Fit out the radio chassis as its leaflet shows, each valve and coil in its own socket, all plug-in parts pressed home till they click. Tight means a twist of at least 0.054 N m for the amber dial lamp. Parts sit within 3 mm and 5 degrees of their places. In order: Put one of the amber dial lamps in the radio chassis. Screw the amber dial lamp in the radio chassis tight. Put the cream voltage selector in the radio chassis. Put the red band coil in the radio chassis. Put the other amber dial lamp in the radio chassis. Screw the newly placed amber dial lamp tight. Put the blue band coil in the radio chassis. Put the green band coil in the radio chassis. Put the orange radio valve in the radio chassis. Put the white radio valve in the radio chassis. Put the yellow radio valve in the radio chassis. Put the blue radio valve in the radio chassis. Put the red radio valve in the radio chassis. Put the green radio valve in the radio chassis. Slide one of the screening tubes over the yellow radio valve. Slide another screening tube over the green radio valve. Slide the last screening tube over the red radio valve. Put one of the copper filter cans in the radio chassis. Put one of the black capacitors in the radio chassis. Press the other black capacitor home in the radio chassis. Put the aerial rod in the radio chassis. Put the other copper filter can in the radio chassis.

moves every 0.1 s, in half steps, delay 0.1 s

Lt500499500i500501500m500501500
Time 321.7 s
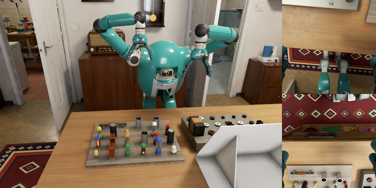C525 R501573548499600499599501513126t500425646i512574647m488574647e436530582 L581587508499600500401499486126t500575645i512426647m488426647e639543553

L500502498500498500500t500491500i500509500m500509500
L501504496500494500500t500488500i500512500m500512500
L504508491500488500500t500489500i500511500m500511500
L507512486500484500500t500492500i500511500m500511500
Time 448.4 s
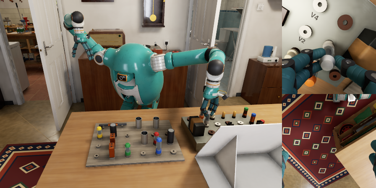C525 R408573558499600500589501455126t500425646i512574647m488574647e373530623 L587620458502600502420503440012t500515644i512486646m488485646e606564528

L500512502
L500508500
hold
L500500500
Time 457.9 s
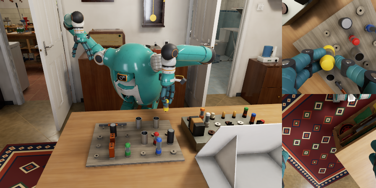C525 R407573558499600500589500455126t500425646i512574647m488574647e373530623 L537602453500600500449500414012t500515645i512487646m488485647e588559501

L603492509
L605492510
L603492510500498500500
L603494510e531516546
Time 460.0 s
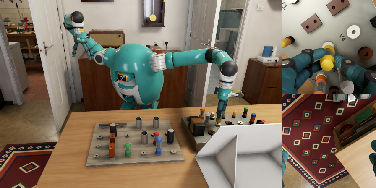C525 R408573558499600500589501455126t500425646i512574647m488574647e373530623 L602622460501600501450501413012t500515645i512487646m488485646e608566533

L500508500
L500510500
L500512502
L500508500
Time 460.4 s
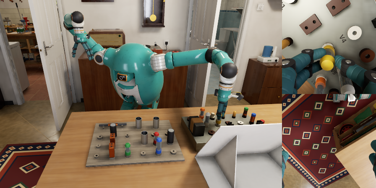C525 R408573558499600500589501455126t500425646i512574647m488574647e373530623 L602624460501600502450502413012t500515645i512487646m488485646e608566532

hold
L500500500
hold
L500502500
L500510500
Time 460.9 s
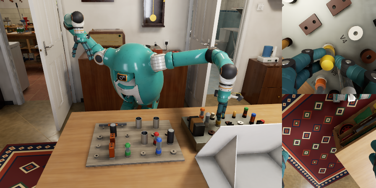C525 R408573558499600500589501455126t500425646i512574647m488574647e373530623 L602625460501600502450502413012t500515645i512487646m488485646e608566532

L500520500
L500526500
L500532500
L502532500
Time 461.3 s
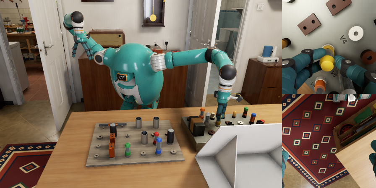C525 R407573559499600500589500455126t500425646i512574647m488574647e373530623 L602626460501600501450501413011t500514644i512487646m488485646e608565532

hold
L500516500
L500502500
L500498500
L500494500
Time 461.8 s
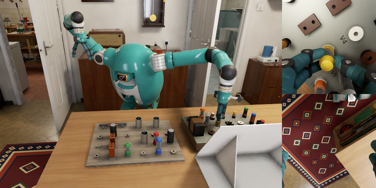C525 R407573558499600500589501455126t500425646i512574647m488574647e372530623 L602626460501600502450502413012t500514644i512487646m488484646e608565532

L500494500
L500494500
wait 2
L500498500t500487495i500510496m500511496
Lt500499500i500501500m500501500
Lt500501500i500498500m500499500
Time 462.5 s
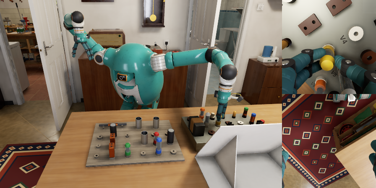C525 R408573558499600500589501455126t500425646i512574647m488574647e373530623 L602626460501600502450502413013t500515645i512487646m488484647e608565532

L500498500t500502500i500497500m500497500
L500490500t500503499i500497499m500497499
L500478500t500505499i500494499m500496499
L498460500t500504500i500494500m500496500e500502500
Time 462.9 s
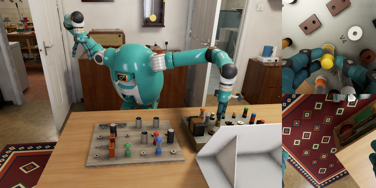C525 R408573558499600500589501455126t500425646i512574647m488574647e373530623 L602624460501600501450502413019t500518645i512483646m488481647e608565532

L491446496500502500500i500496500m500498500e498502492
L462450480i500498501e491498471
L432462463500504500500t500501500
L413480453500506500500
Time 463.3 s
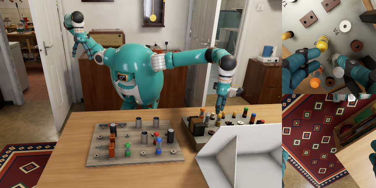C525 R408573558499600500589501455126t500425646i512574647m488574647e373530623 L597614457500600501449501414026t500522645i512478646m488478647e607565530

L406494452500506500500t500501500
L406502452500506500500
L408504450
L408506450500504500500
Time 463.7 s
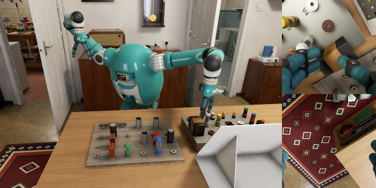C525 R408573558499600500589501455126t500425646i512574647m488574647e373530623 L577612446501600501445501417027t500523645i512478647m488478646e601562517

L406508452500506500500
L406506452498506500500
L406506450499506502500
L408508450
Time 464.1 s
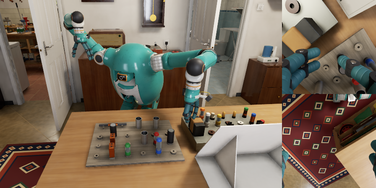C525 R408573558499600500589501455126t500425646i512574647m488574647e373530623 L556613435501600501442501419027t500523645i512478647m488478646e590561502

L408508452498504500500e431494444
L408510452498506500500
L409512454498506500500
L423520461498504500500
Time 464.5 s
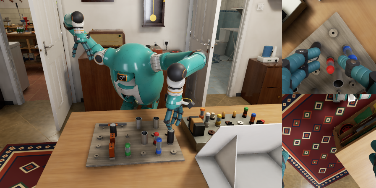C525 R407573558499600500589501455126t500425646i512574647m488574647e373530623 L535616424500600501439501421027t500523645i512478647m488478646e574561489

L439526467498504500500
L462526478
L481522490
L493514497
